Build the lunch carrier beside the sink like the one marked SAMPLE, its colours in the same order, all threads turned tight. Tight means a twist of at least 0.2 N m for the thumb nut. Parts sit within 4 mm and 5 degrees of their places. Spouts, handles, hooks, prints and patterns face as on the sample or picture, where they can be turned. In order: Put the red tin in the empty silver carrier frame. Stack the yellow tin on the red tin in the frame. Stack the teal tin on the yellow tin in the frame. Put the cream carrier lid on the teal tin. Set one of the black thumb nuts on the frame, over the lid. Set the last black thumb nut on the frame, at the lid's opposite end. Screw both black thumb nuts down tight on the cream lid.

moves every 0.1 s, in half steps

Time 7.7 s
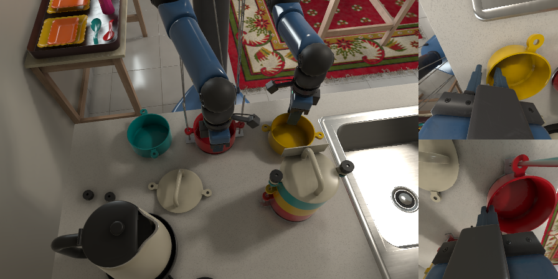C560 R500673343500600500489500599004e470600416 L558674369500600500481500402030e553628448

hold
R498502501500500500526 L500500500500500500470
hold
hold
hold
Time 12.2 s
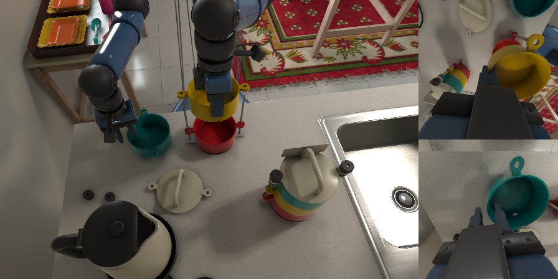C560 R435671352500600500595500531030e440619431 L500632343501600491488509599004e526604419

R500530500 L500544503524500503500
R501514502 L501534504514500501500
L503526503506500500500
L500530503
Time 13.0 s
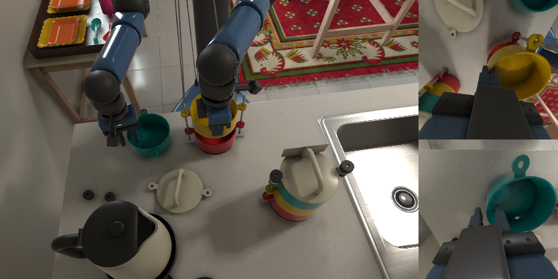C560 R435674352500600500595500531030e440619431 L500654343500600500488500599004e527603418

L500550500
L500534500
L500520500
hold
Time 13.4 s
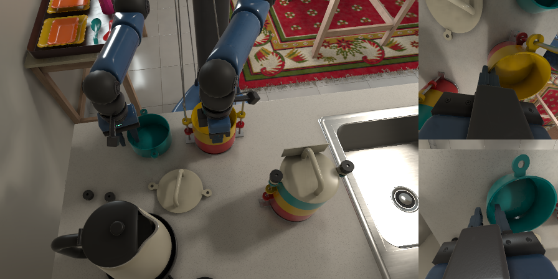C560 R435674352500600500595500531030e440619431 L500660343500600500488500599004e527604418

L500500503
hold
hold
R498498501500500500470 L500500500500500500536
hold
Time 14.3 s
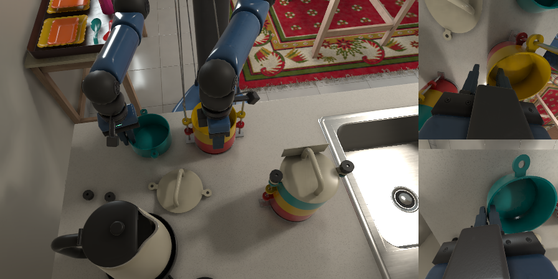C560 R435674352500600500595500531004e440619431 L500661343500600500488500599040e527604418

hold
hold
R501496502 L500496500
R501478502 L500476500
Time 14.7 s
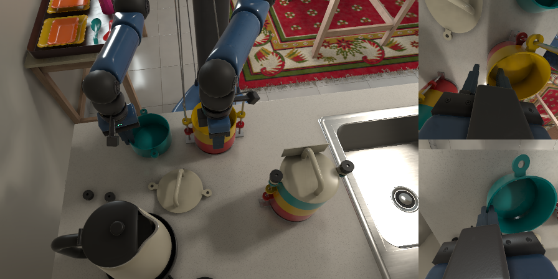C560 R435674352500600500595500531004e440619431 L500660343500600500488500599040e527604418

R502454499500498500500 L506456500
R509428489499488498500 L533448501498502501500
R521408479496474498500 L565454504
R533400465493460498500 L593478509500502500500
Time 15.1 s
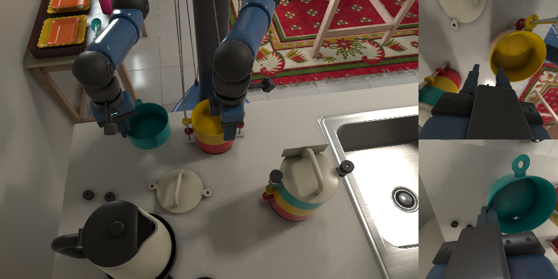C560 R438657348501600497590500544004e441617428 L509650344499600499489501599040e531606419

R541400456493450498500 L610506515502502499500
R546404449493444498500 L608524532
R546406446490444498500 L602530549
R550410448490444498500 L597530561
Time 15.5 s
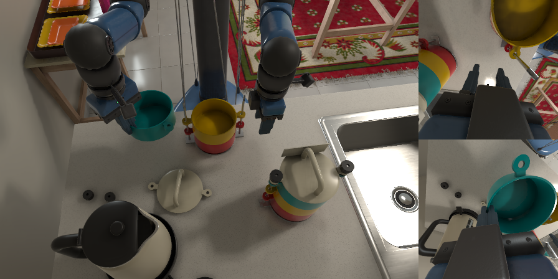C560 R448636337504600492564504577004e444608418 L533655352499600500490500599040e542615427

R557412450490446501500 L592530568
R573424459490450501500 L591530570
R591440473491454502500 L592530568
R604460494493462504500 L594530567
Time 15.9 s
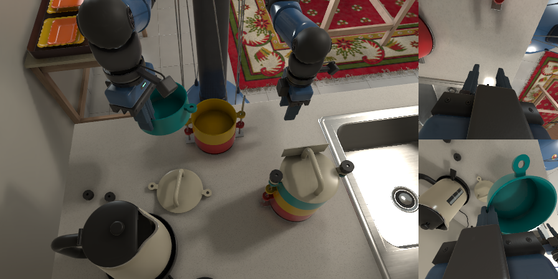C560 R466621329506599487531510595004e451597409 L553661367499600500490500599040e551625442

R611476511494468505500 L594530567
R612490524494468505500 L592528568500498500500
R607498531494468505500 L591526567
R594506540494470508500 L589524565
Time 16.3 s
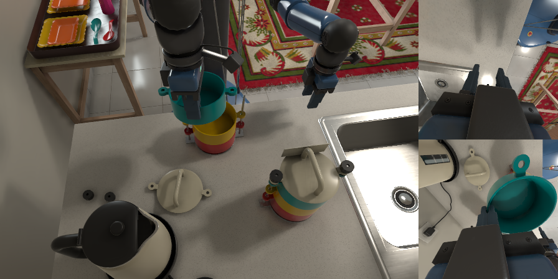C560 R490619335505599484506516599004e464597411 L573668382499600499489500599040e556631456

R576514547492470509500 L583522561
R551516543492474507500 L564518548
R526514530494480505500 L541512531500498497500
R509508516 L520506514
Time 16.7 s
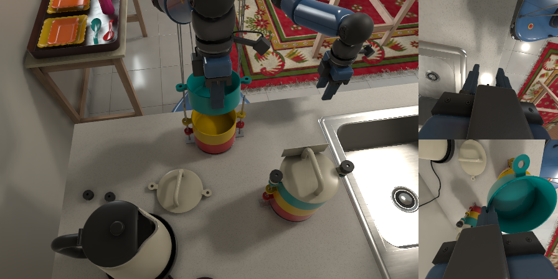C560 R500622343503598479488521597004e470603419 L586671391499600499488501599040e558632464

L504502505502500499500
hold
hold
R500512500507500502500
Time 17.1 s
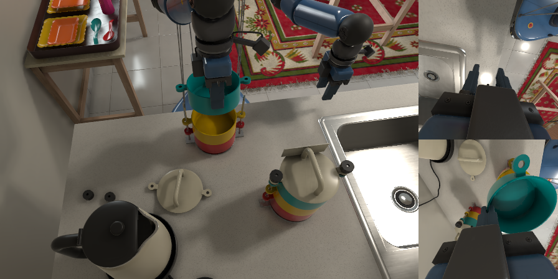C560 R500623343503598480488520597004e470604420 L586672391500600500488500599040e558632464

R500530503513500502500
R500546503520500504500
R498556501524500503500
R498550501521500503500
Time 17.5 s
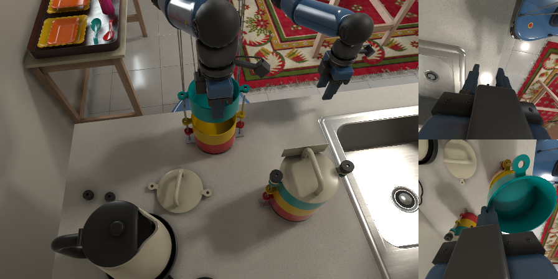C560 R500634343500600495488505599004e471601417 L586671392500600500488500599040e558632464

R498540504514500501500
R498530501
R498528501503500500500
R501532502
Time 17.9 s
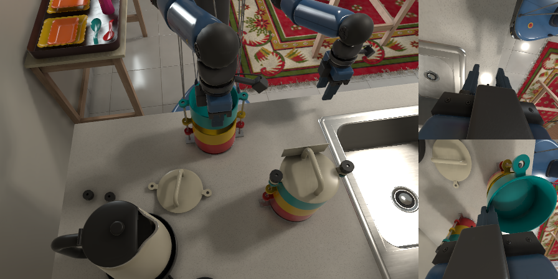C560 R500642343499600500488500599004e470599416 L586671392500600500488500599040e558632464

R500538500
R500534500
R500520500
R500508500
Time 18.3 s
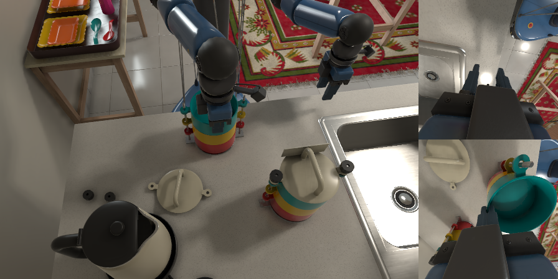C560 R500648343500600500488500599004e470601417 L586672391500600500488500599040e558632464

hold
hold
R500500500500500500526
R500500500
hold
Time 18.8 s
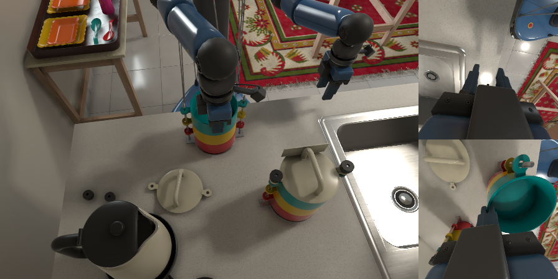C560 R500648343500600500488500599004e470600416 L586671392500600500488500599040e558632464

hold
hold
hold
hold
hold
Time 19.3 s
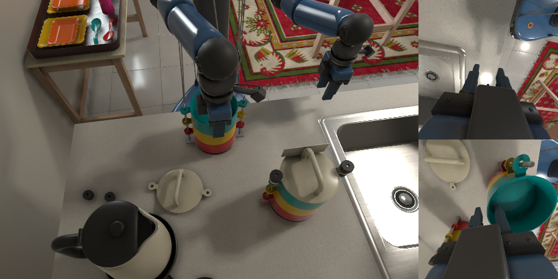C560 R500648343500600500488500599030e470601416 L586671392500600500488500599040e558632464

R500488500
R500470500
R503452500498492501500
R507442502497480500500
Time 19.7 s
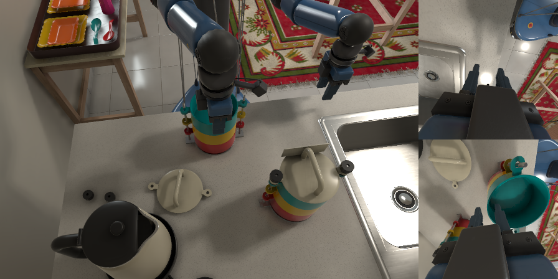C560 R500642343499600500485500599030e471600416 L586671391500600500488500599040e558632464

R513450502496464501500
R517472501494450502500
R521488500493442504500
R521496500491440505500
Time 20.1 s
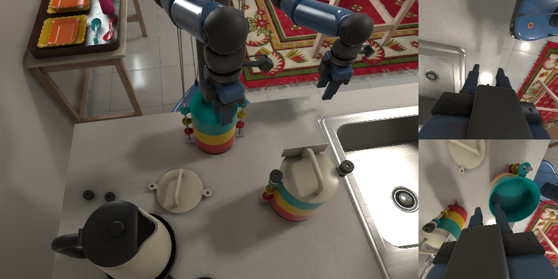C560 R504635343499600495452504588030e473599416 L586671392500600500488500599040e558632464

R520498498490440506500
R520498498488440508500
R520496498485442510500
R519496497481444512500
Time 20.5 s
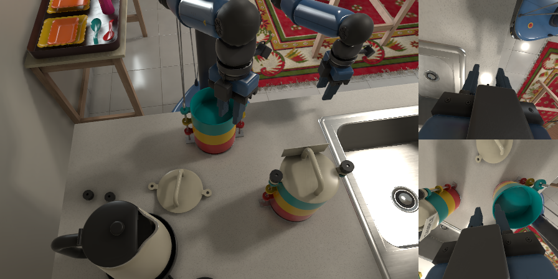C560 R508634343497599484418507557030e475601420 L586671391500600500488500599040e558632464

R519498497479446516500
R517496495478448517500
R514496495479458516500
R509498495484472512500
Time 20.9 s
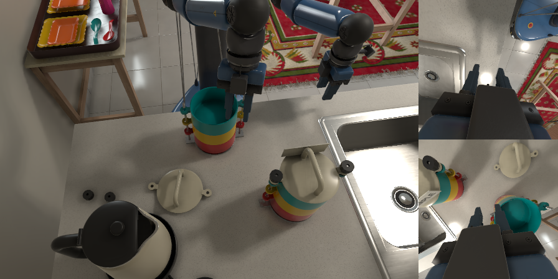C560 R512634342495594467402502521030e477606426 L586671392500600500488500599040e558632464

R504500499491482508500
hold
R500500500
hold
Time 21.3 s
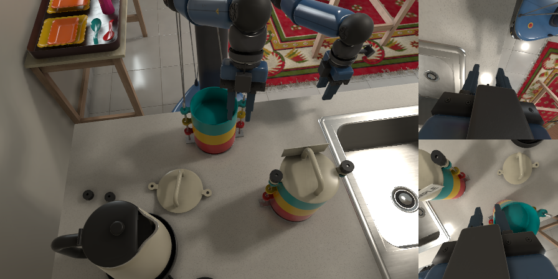C560 R513634342495593463401500513030e477608427 L586671392500600500488500599040e558632464

hold
B501498500
B506493500
B512485500
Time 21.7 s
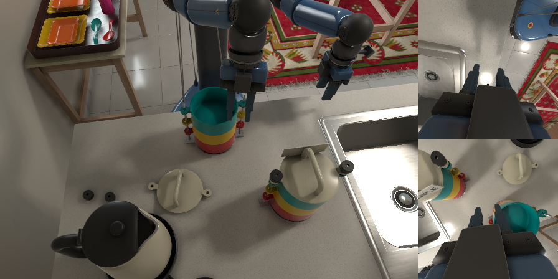C560 R512633341494593463401499513030e476608426 L585671391499600500488500599040e557632463

B519477500
B524470500
B528465500
B530463499
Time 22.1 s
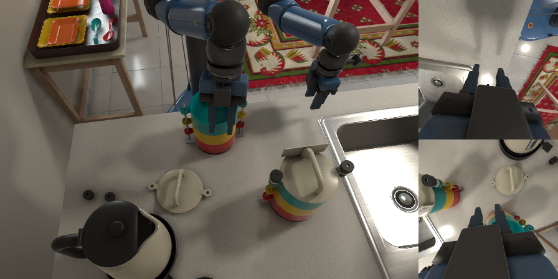C560 R499634331495593463401500514030e463608416 L573672381500600500488500599040e545632453

B531462499
B530462500
B528464501
B525468500
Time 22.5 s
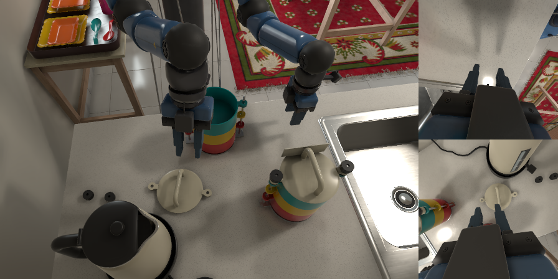C560 R482634317495593463401500514030e446608403 L555672367500600500488500599040e528632439

B522473500
B517479500
L504500502 B511487500
B504495499
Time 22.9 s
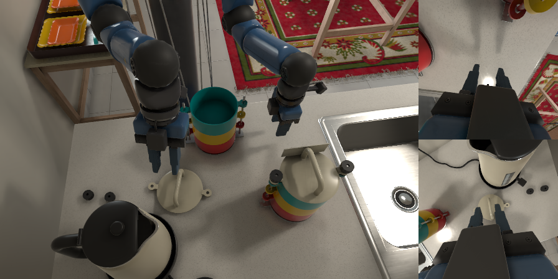C560 R471634309495593463401500514030e437608395 L545671359500600500488500599040e518632431

hold
hold
hold
hold
